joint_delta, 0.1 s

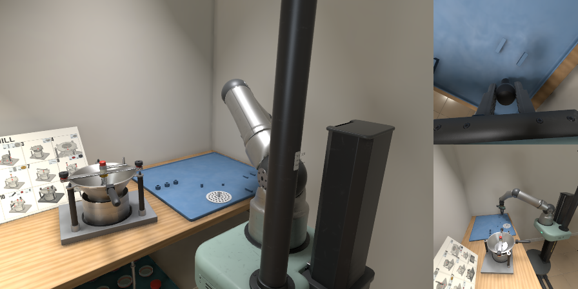R joints 20 63 -45 75 47 61 -110, 484 -451 66, 0 0 -100, 61 -79 0, 30. Torso joints 591. Base. Camera -352 550 567, 72 -63 -29, -65 -76 2

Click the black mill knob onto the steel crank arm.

R438452482567491496515470 B500500500
